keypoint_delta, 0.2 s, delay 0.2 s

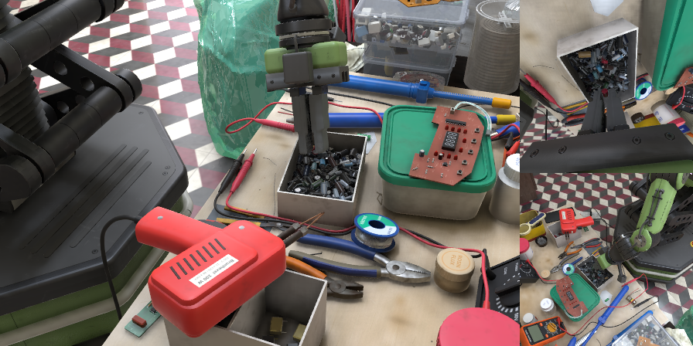R 51 422 600, 7 88 -48, 93 -23 -28, 9. Camera 494, -3 61 79, 100 4 0

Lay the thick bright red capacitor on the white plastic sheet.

R500499500504499499496502502
